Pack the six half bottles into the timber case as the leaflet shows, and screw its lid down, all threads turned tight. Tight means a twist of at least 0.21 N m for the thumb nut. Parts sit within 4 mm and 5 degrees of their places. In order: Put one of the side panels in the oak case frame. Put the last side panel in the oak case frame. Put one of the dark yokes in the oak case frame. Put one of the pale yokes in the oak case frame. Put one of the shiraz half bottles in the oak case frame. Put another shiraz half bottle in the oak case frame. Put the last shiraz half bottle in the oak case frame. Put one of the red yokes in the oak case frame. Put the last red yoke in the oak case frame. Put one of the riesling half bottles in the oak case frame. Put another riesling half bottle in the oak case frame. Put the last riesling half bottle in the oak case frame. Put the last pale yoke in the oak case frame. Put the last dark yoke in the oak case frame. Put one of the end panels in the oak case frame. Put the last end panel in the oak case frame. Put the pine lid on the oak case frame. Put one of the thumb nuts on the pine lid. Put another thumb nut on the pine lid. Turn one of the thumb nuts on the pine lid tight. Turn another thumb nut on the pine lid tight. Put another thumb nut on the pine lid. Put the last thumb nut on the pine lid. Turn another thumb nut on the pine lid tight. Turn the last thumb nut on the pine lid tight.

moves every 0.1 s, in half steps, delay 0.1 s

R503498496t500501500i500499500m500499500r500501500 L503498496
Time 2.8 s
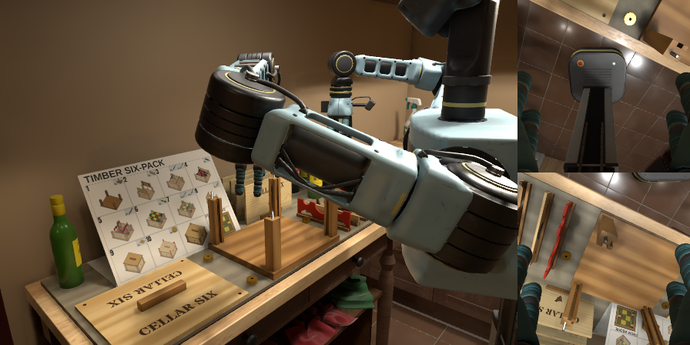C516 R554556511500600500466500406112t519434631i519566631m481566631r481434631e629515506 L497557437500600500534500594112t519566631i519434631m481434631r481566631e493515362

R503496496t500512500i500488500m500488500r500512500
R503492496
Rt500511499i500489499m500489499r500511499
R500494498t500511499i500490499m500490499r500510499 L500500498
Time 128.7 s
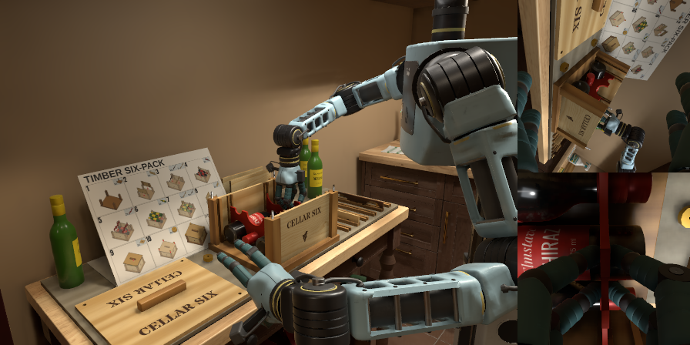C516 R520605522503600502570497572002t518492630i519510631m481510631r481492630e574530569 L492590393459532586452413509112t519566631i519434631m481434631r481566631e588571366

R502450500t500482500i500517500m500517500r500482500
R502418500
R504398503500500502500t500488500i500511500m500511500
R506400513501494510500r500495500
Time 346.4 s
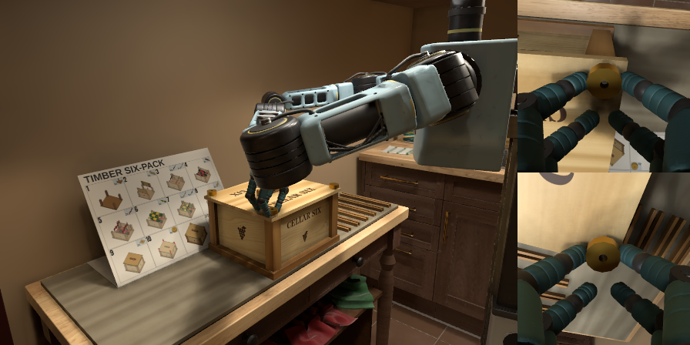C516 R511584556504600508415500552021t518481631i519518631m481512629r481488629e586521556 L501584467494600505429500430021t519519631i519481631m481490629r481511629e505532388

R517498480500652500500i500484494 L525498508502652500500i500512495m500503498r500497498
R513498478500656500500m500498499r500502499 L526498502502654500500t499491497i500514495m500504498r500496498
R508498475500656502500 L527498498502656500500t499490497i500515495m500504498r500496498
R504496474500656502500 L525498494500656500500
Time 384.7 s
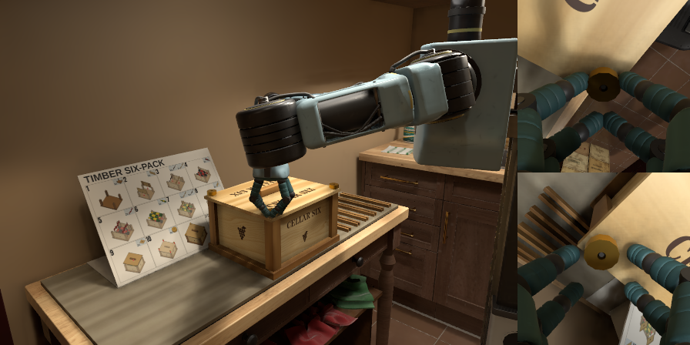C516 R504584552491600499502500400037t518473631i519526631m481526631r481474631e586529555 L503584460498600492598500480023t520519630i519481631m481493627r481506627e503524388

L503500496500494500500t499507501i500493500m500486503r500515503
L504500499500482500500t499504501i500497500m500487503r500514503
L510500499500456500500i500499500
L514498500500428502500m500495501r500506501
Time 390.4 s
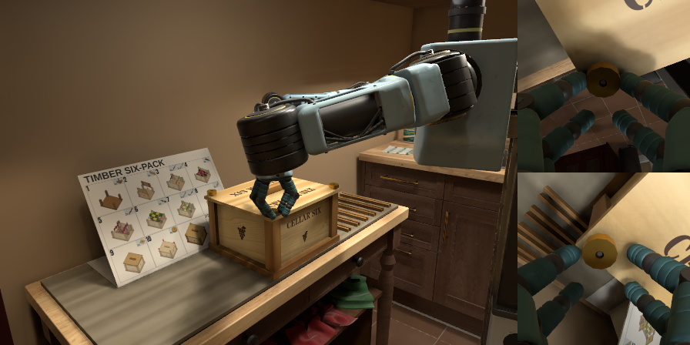C516 R504584552491600500502500400037t518473631i519526631m481526631r481474631e586529554 L506584460503600492593500536023t518519631i519479631m481484630r481516630e504527387

L498500498500528502500t500484493i500529487m500524488r500476488
L494500497500550500500t500479490i500535481m500529483r500471483
L492498497500568500500i500533482m500520487r500480487
L492498499500574500500t500478490i500534481m500521487r500479487
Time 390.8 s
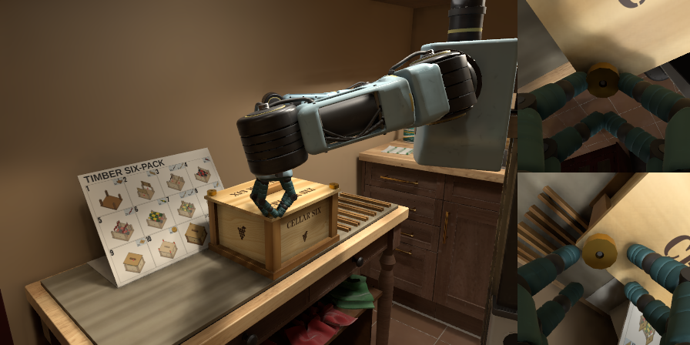C516 R504584552491600500502500400037t518473631i519526631m481526631r481474631e586529554 L505584460502600492597500525020t519517630i519481631m481495627r481505627e504526388

L492498499500570500500
L494498499500560500500
L496498497500540500500
L499498494500522500500
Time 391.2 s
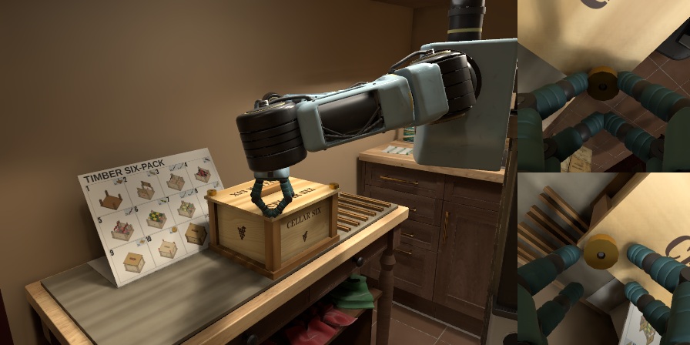C516 R504584552491600499502499400037t518473631i519526631m481526631r481474631e586529555 L504584461499600492599500486018t520516630i519482630m481495627r481505627e503525388

hold
hold
hold
hold
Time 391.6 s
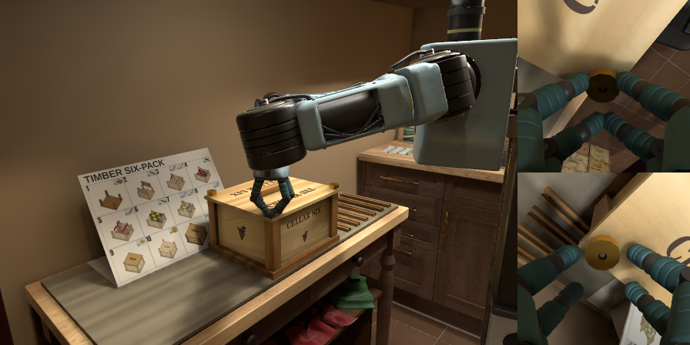C516 R504584552491600499502500400037t518473631i519526631m481526631r481474631e586529555 L504584461498600492598500479018t520516630i519482631m481495627r481505627e503525388

L501498496
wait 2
Lt499480491i501534481
L501500496i501534481
Li501534481
Li500533481m500520487r500480487
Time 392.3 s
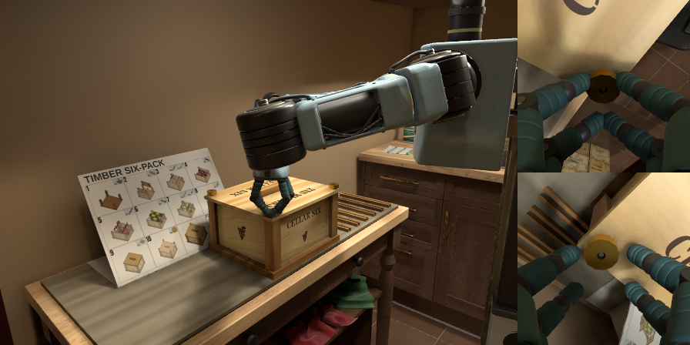C516 R504584552491600499502500400037t518473631i519526631m481526631r481474631e586529555 L503584461498600492598500479017t520516630i519483630m481495627r481505627e503525388

Lm500519487r500481487
Rt500499500i500502500m500502500r500498500 Lt499485495i500524489m500513492r500487492
R503498496500496500500 L501498492500496500500t500496499i500508498m500502498r500498498
R503498496500494500500 L501498490500494500500t500501500i500499500m500496500r500504500
R503496496500492500500 L501498490500492500500t500503500i500497500m500494501r500506501
R503496496500492500500 L501498490500490500500t500505500i500495500m500491501r500509501
Lt499511500i500490500m500483503r500517503
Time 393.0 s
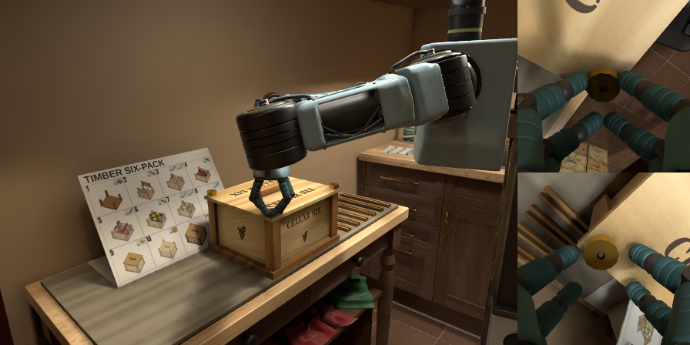C516 R504584552491600499505499400039t518472631i519528631m481528631r481472631e586529555 L503584460498600492598500481023t520519630i519480631m481492627r481509627e503525388

R503492496 L503494496500496500500t499512500i500491500m500484503r500516503
R502472500500504500500 L502476498500504500500t499505501i500495500m500487503r500513503
R508448503500510500500 L500454498500510500500i500499500
R523420506 L500426488t500498500
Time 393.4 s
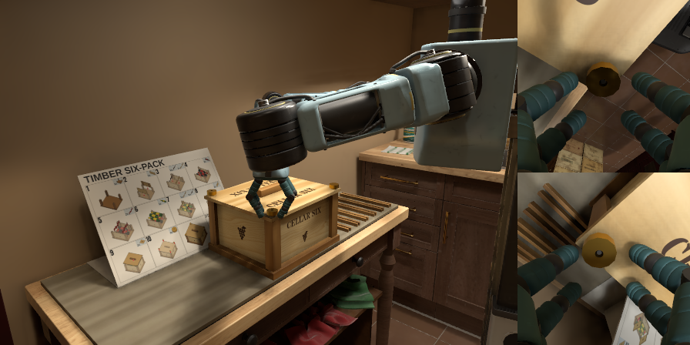C516 R504583551491600499507500400039t518472631i519528631m481528631r481472631e586528555 L503583459499600492599500484043t519530631i519471631m481475630r481525630e503525387

R547402507 L500408472500506500500
R573398511 L497398449t500499500
R595400516 L496398433
R607408518 L493402422
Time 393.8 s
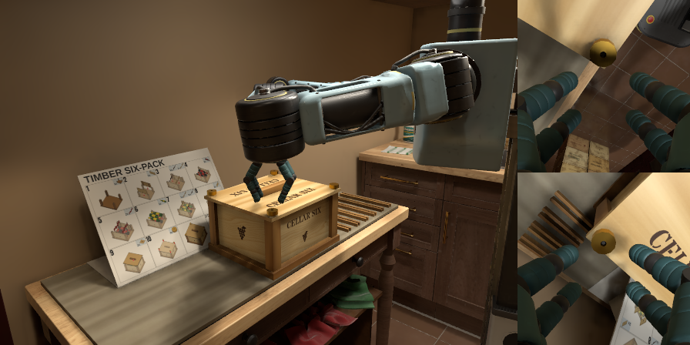C516 R511568553491600499503500400040t518472631i519528631m481528631r481472631e594523561 L503569455498600493598500480040t519528631i519471631m481472631r481528631e504519381

R605416518 L493412422
R589432515 L494428434
R567448512 L496446449498500500500
R542468506
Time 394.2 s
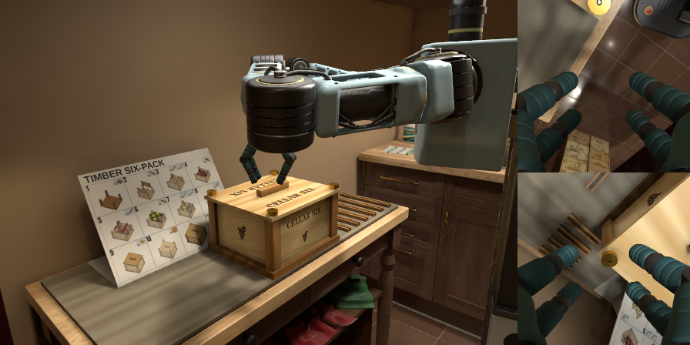C516 R524557556490600500503500400040t518472631i519528631m481528631r481472631e603520567 L502557445498600493598500479040t519528631i519471631m481472631r481528631e506515374

R524484504 L498484484
R510494501
hold
L502498498
